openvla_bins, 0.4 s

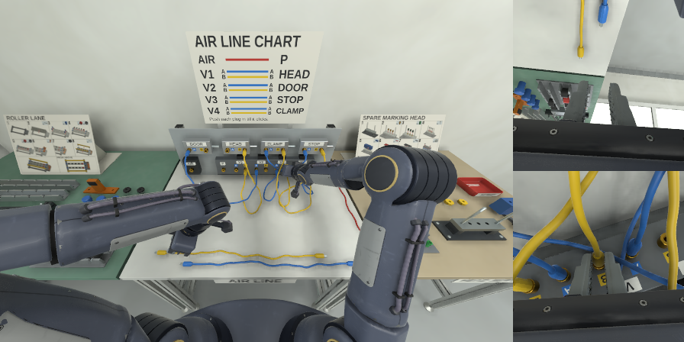R 146 6 807, -18 0 98, -97 -18 -18, 14. L -229 203 475, -59 62 52, 5 67 -74, 25. Base. Camera 626, 0 -74 -67

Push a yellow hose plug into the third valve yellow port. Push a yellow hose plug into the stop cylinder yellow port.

128 130 126 130 129 128 58 128 128 128 128 128 128 58 128 128 128
